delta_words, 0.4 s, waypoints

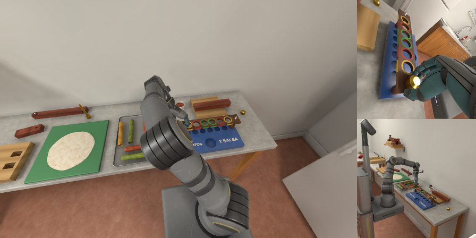R 8 520 408, 0 100 0, 89 0 -45, 33, tips 13 17 104, 18 62 106, 4 62 106. Base. Head -10 50. Camera 630, 0 77 64, 100 0 0

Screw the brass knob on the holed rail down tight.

R right 1 up 2 near 1 ccw 53 tipright 1 open 1t500500500i500500500m500501500 B500500500 E500500
